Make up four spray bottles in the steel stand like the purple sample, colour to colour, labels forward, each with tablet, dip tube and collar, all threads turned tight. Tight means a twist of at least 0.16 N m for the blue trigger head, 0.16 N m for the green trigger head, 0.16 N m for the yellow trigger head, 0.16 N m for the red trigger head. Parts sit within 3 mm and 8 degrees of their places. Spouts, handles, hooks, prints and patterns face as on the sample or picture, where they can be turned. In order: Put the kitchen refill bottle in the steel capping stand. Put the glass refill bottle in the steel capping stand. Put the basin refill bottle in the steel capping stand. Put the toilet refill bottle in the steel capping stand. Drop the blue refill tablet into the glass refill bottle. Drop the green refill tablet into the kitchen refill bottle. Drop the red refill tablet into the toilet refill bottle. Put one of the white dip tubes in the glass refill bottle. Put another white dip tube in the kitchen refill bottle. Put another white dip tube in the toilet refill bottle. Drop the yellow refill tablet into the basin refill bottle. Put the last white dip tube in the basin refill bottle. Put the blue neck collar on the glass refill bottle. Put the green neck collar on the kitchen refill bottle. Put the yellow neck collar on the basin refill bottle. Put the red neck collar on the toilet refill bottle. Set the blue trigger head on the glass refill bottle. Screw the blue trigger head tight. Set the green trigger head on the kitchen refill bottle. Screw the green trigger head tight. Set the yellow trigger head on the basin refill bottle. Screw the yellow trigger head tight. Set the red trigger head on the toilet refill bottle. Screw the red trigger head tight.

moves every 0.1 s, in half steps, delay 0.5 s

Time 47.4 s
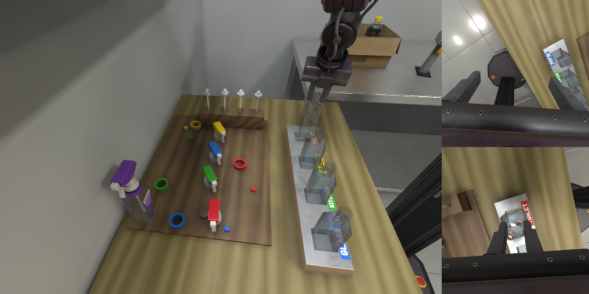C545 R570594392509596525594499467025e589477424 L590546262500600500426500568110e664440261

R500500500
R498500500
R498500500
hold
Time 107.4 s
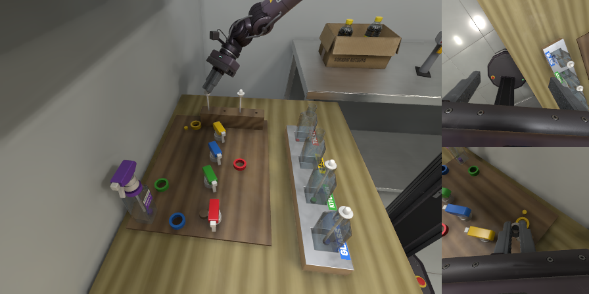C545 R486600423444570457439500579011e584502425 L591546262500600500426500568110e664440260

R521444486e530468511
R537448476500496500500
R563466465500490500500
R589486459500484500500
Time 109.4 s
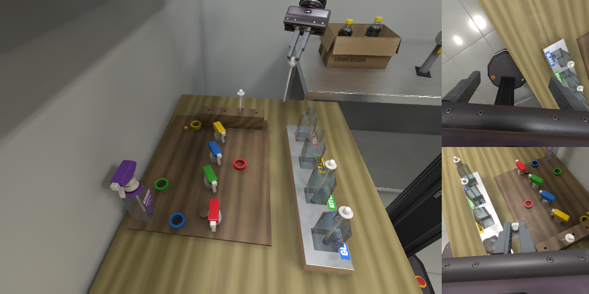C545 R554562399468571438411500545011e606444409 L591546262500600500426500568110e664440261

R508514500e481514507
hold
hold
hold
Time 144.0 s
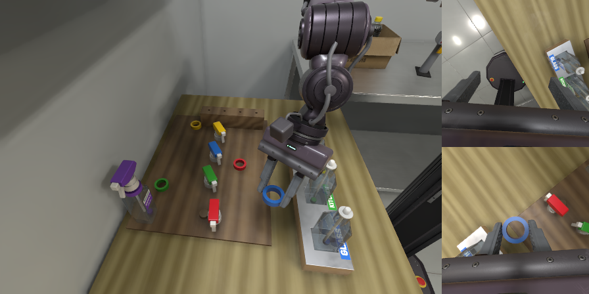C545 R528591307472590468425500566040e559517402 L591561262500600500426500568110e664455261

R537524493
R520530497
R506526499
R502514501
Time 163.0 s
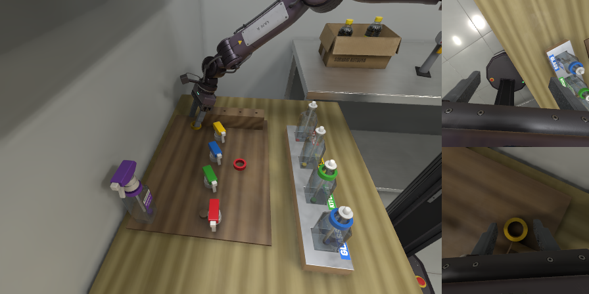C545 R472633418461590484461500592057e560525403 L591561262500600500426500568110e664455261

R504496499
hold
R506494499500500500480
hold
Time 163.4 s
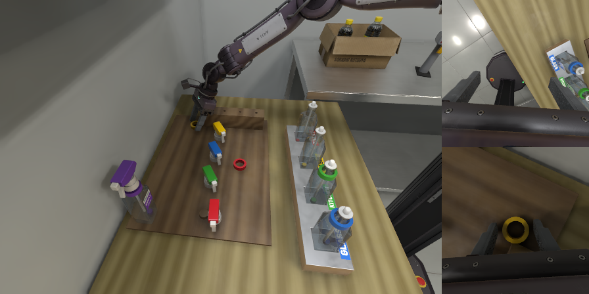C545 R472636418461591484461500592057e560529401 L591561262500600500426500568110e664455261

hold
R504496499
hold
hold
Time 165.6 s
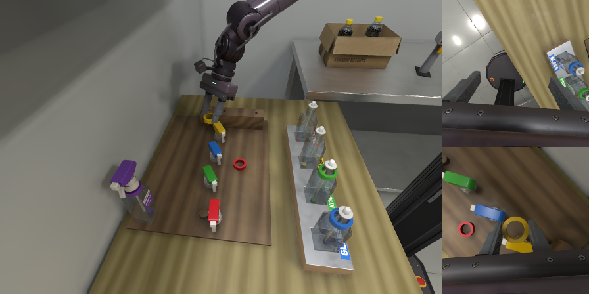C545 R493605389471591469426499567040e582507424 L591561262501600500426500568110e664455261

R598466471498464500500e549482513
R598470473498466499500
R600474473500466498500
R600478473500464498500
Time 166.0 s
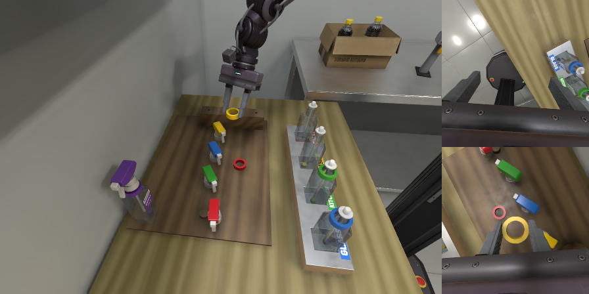C545 R512595380480591463411499545040e594500428 L591561262500600500426500568110e664455261

R599482469500464498500e538480503
R598488465500468500500e535486501
R595498461500474500500e529490499
R587506460500482498500e521492501
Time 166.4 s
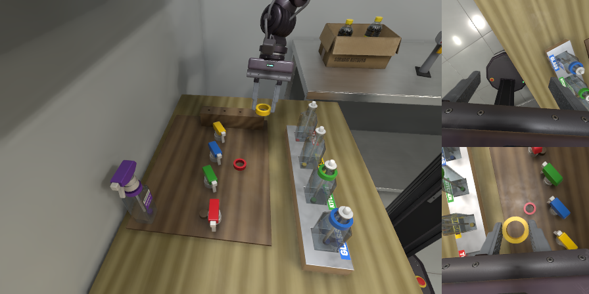C545 R533588374491591459402500520040e606494431 L591561262500600500426500568110e664455261

R560522468500490498500e500504502
R532534481
R513534493
R504528499
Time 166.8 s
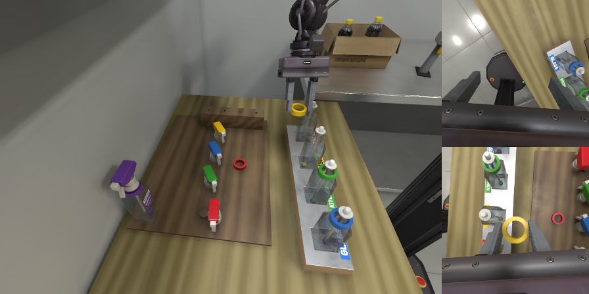C545 R555585366502591458400499494040e615490431 L591561262500600500426500568110e664455261

R502514501
R504502501
hold
hold
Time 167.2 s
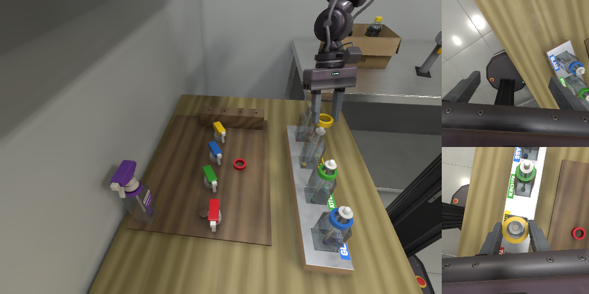C545 R566591360506591458401500487040e613491431 L591561262500600500426500568110e664455261

hold
hold
R500500502
R499500502
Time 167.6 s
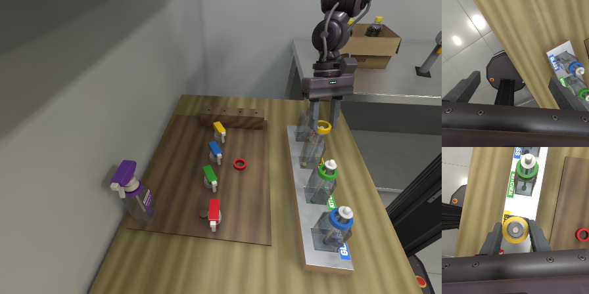C545 R566594360506591458401500487040e612492431 L591561262500600500426500568110e664455261

hold
hold
R504500499
R506504499499498502500
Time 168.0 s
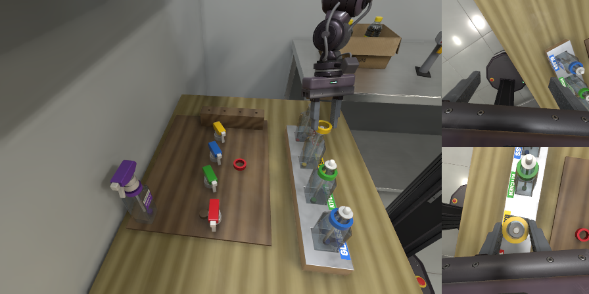C545 R566594360506591458401500488040e612492431 L591561262500600500426500568110e664455261

R504508501
R504510501500500500500
R504518501
R502526500
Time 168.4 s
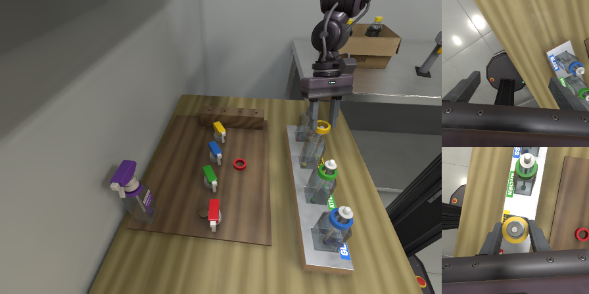C545 R565594360506591458401500488040e612492431 L591561262500600500426500568110e664455261

R502530500
R504528501
R504520501
R504510501
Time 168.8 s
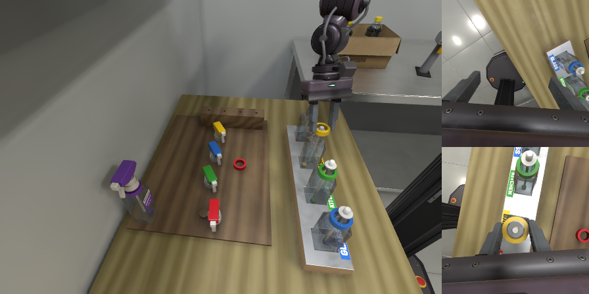C545 R566597360506591458401500487040e610492431 L591561262500600500426500568110e664455261

hold
R502500501
Re499508502
hold
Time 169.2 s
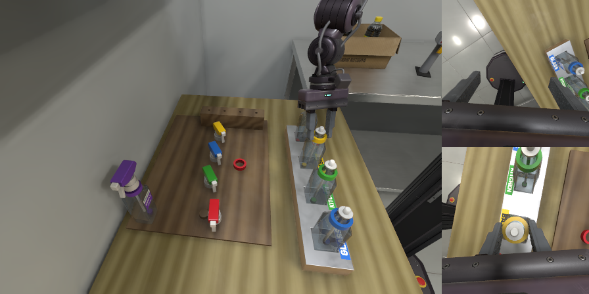C545 R566603360506591458401500487040e606494431 L590561262500600500426500568110e664455261

hold
R502498500500500500514
hold
hold
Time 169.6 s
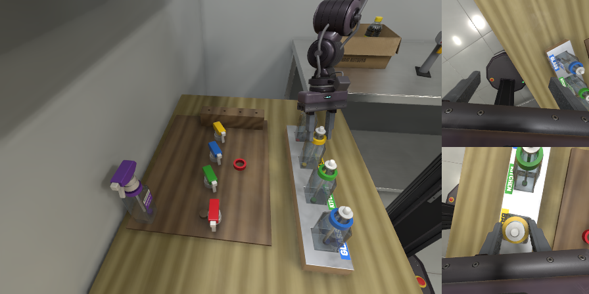C545 R566604360505591458401500487040e606495431 L591561262500600500426500568110e664455261

hold
hold
hold
hold
hold
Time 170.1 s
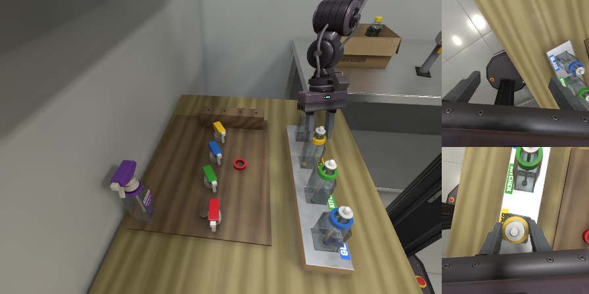C545 R566604360506591458401500487046e606495431 L591561262500600500426500568110e664455261

hold
hold
R506498499
hold
R504500501
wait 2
R502496500
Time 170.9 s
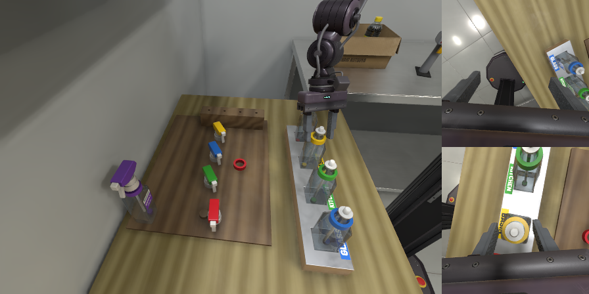C545 R566604360506591458401500487054e606495431 L591561262500600500426500568110e664455261

R502488500e498492500 L504488499e497492503
R504472501e498476500 L504472499e497476503
R504458501e500462500 L504458501e496464501
R504450501e500456500 L504450501e499460502
R502450500e500458500 L504450501e499460502
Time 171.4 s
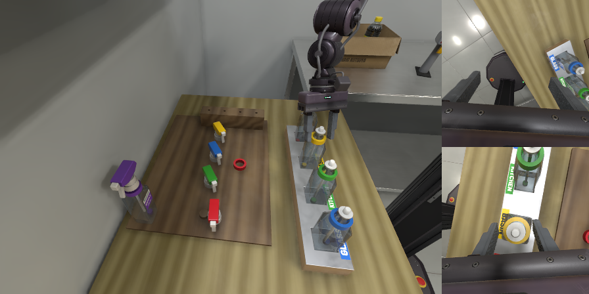C545 R566604360506591458401500487054e606495431 L591561262500600500426500568110e664455261

R502458500e496462501 L504458501e496462501
R504472499e489466499 L502472500e489466499
R502488500 L502488500
hold
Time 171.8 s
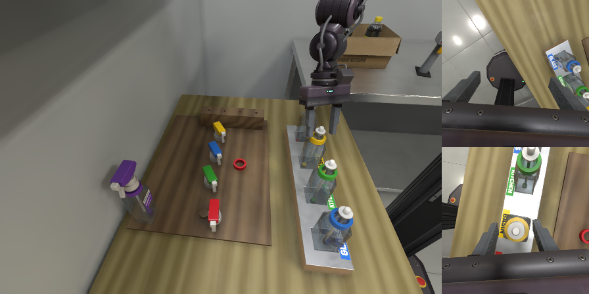C545 R566597360505591458401500487054e607487431 L591554262500600500426500568110e664447261

hold
R504496501
hold
R502496501500500502503
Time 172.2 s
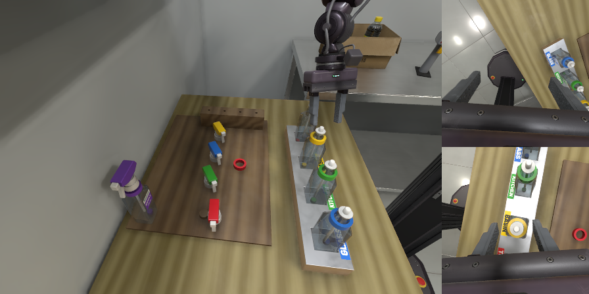C545 R566589360506591458401500487054e606480431 L591546262500600500426500568110e663440261

R492488502
R474484504502504500500
R447498509508512500500
R422518509515516500500
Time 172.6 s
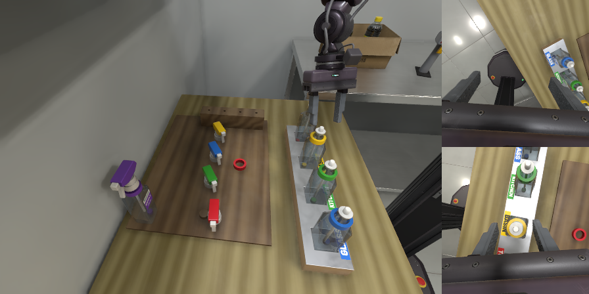C545 R566589360506591458401500487054e606480431 L591547262500600500426500568110e664440261

R413538507519520501500
R415552505521526501500
R419560504523526500500
R425564505522526498500
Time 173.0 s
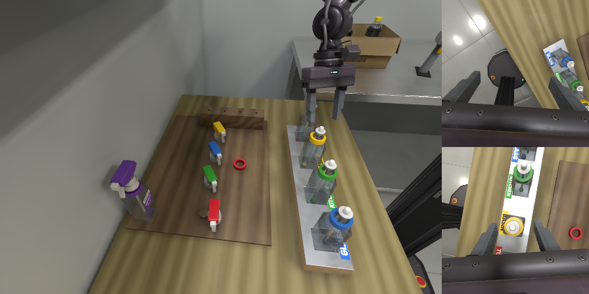C545 R561587361504591459401500489057e603481430 L591547262500600500426500568110e664440261

R429566505522526498500
R430570507522526498500
R430572509522526497500
R437572512519524495500
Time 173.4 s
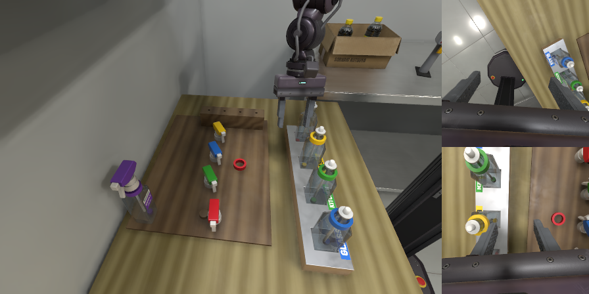C545 R542597363499596473400501507057e584488424 L590547262500600500426500568110e664440261

R450566513516516496500
R466556511510510498500
R485542508
R497528505500502502500
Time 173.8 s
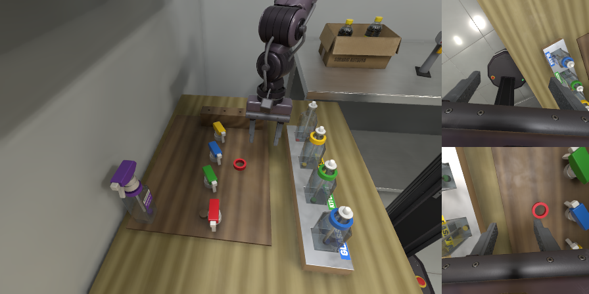C545 R525613364497599490404500526057e566500411 L591547262500600500426500568110e664440261

R502512501
R502500501
hold
hold
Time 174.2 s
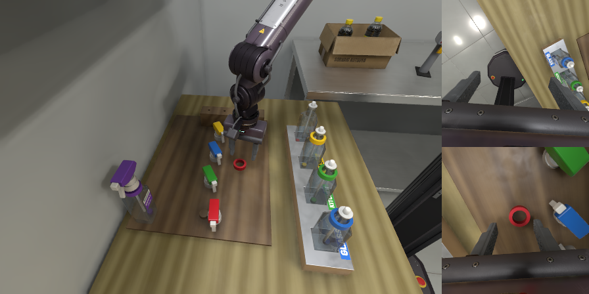C545 R514628366501600500407501537057e558509401 L590547262500600500426500568110e664440261

hold
R504498499
R504504499
R502512501
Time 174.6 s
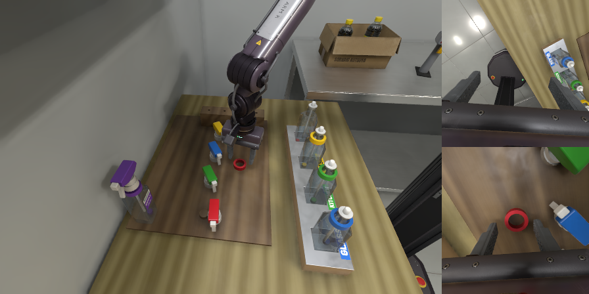C545 R514630367500600500407500538057e558509400 L591546262500600500426500568110e664440261

R502518501e489510480
R502522501
R500520500
R504518501502500500500
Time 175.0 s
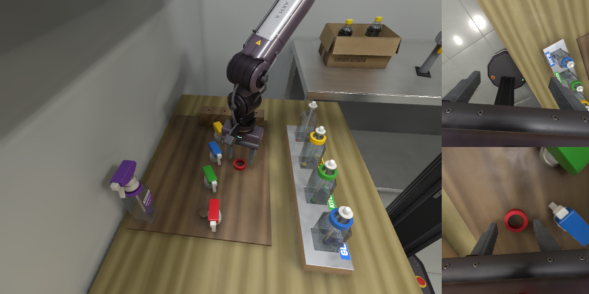C545 R514631367500600500407500538057e558510400 L590547262500600500426500568110e664440261

hold
R504500501
hold
hold
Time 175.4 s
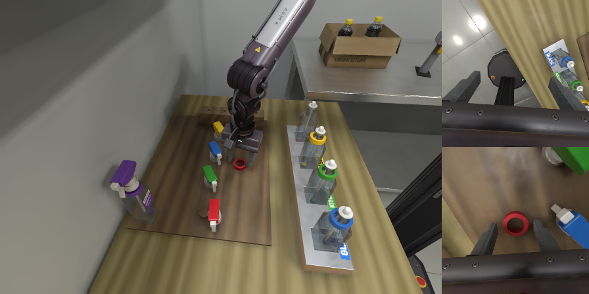C545 R513636367500600500407500538057e557512397 L590547262500600500426500568110e664440261

R504498499500500500480
hold
hold
R502496501
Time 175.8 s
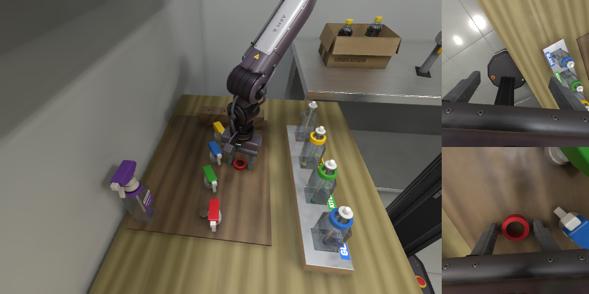C545 R513637367500600500407500538057e556513396 L591547262500600500426500568110e664440261

hold
hold
hold
hold
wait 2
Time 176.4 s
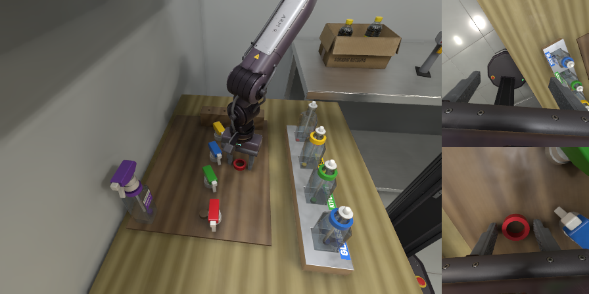C545 R513637367500600500407500538057e556512396 L590547262500600500426500568110e664440261

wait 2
R504482499500500502492
R504464501
R512438505
R523416509
R537408517
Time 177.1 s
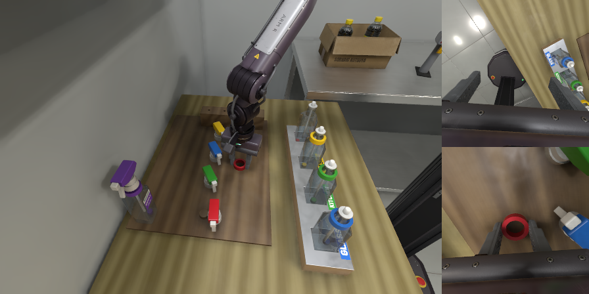C545 R513637367500600500407500538040e556512396 L591547262500600500426500568110e664440261

R551412522500500498500
R562418526
R569424530
R576432532
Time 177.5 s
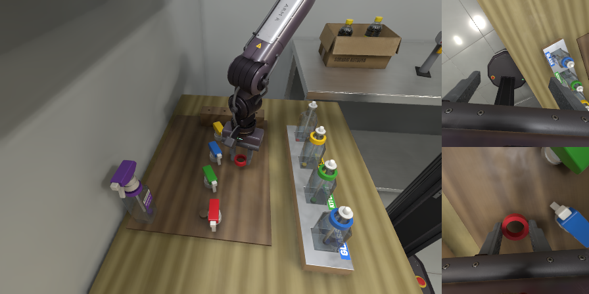C545 R515627367499600501407499538040e560506404 L590547262501600500426500568110e664440261

R581440533e570468548
R584446537e580470548
R586450538
R590456539
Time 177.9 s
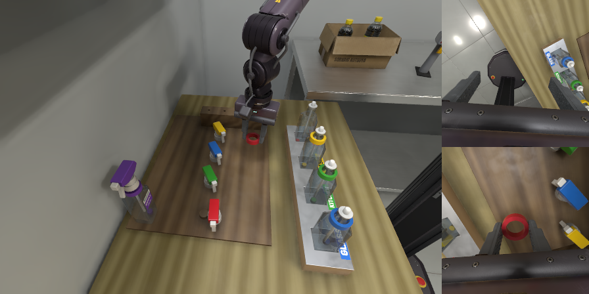C545 R526608373499600500407499538040e573495417 L591547262500600500426500568110e664440261

R592464539
R590474537e593468518
R584486537e587474511
R558506527
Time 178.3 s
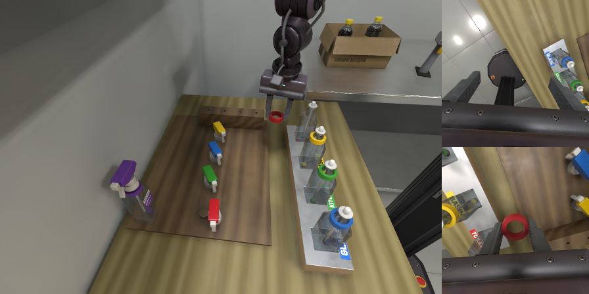C545 R546594381500600500407499538040e591487428 L591547262500600500426500568110e664440261

R533526514
R514532507
R504526501
R502514500
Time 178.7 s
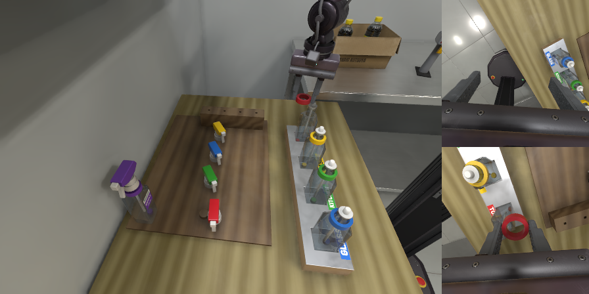C545 R563588389500600500407500538040e612479432 L591547262500600500426500568110e664440261

hold
hold
hold
R504500501
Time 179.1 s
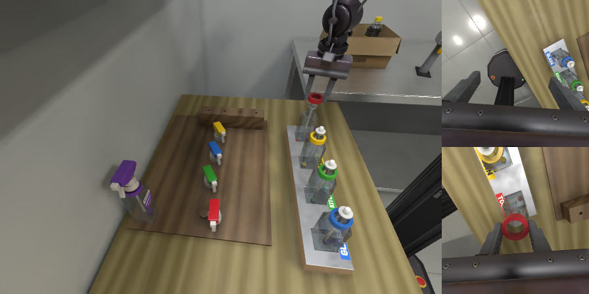C545 R570594392500600500407500538040e613479432 L590547262500600500426500568110e663441261

R502504501
R500508500
R502510500
R504518501e490514502
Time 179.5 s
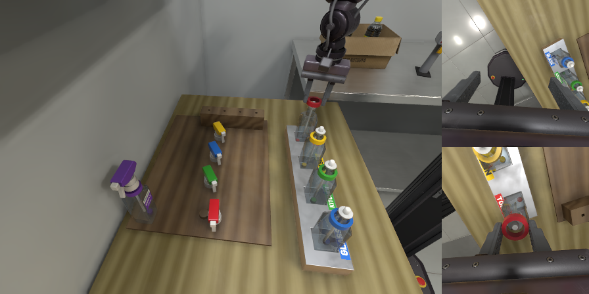C545 R570595392500600500407500538040e612479432 L591547262500600500426500568110e664440261

R504526501
R504530499
R502528500
R502520500
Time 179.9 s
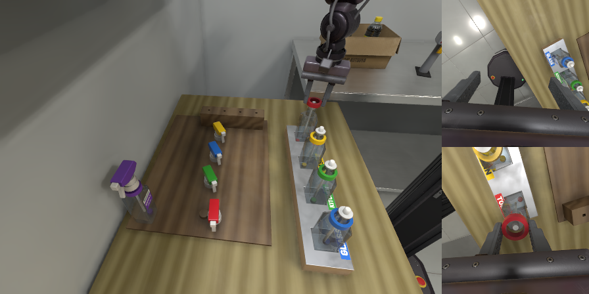C545 R570596392500600500407500538040e611480432 L590547262500600500426500568110e664440261

R502510501
hold
hold
hold
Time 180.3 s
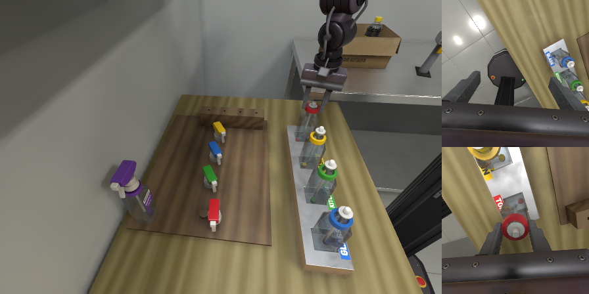C545 R570602392500600500407500538040e607483432 L591547262500600500426500568110e664440261

hold
R502500500500500500514
hold
hold
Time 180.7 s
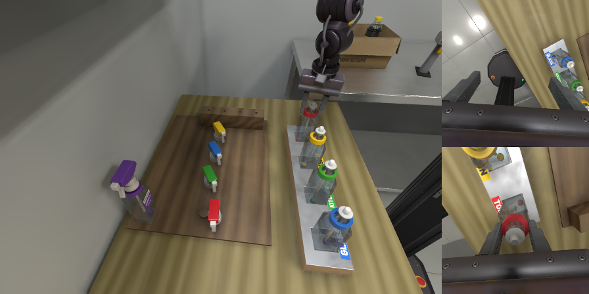C545 R570605392500600500407500538040e606483432 L590547262500600500426500568110e664440261

hold
R504498501
hold
hold
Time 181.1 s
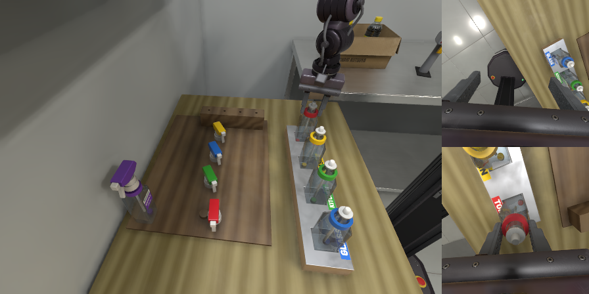C545 R570605392500600500407500538040e606483432 L591547262500600500426500568110e664440261

hold
R502484500
R502466500e521492503
R504452499e532486502
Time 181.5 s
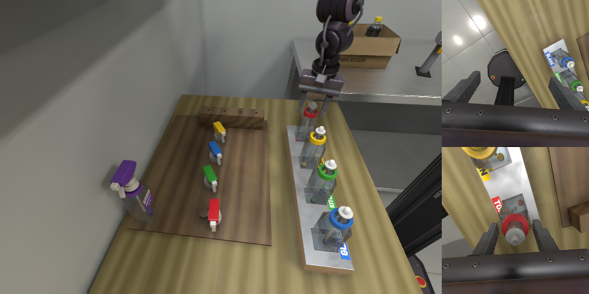C545 R570605392500600500407500538054e606483432 L591547262500600500426500568110e664440261

R501448498e529484501
R490456484500498500500
R473470468500494500500
R448494451500486500500
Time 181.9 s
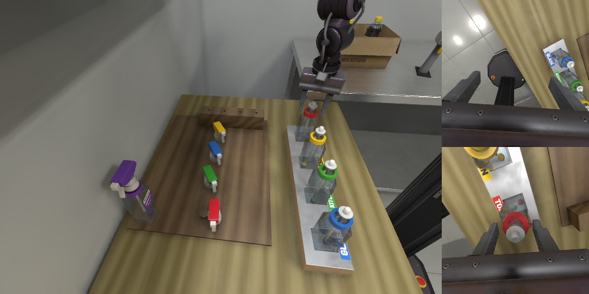C545 R570601392500600500407500538054e609482432 L590547262500600500426500568110e664440261

R426516442500476500500
R414528445500470500500e392544474
R413534456500470500500e403544467
R411534467499470502500e416538461
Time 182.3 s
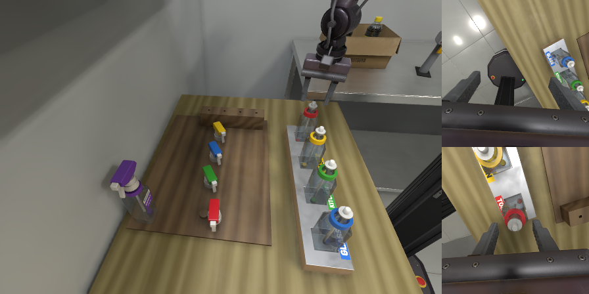C545 R567592388500600500407500536054e610480432 L591546262500600500426500568110e664441261

R410534477499468502500
R408532486500468502500
R403532493500468502500
R401530498500468500500
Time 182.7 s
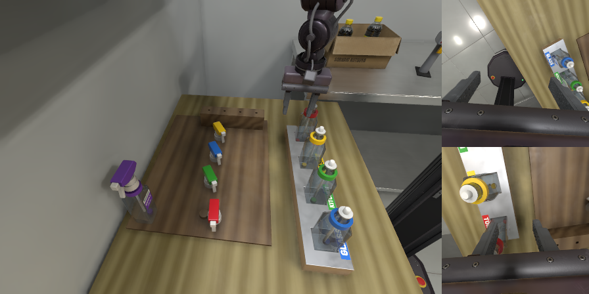C545 R548598377501600500401501516054e587489426 L590547262501600500426500568110e664440261

R400528503500468500500
R401528507500470502500
R406528511500472502500
R418528510500478502500
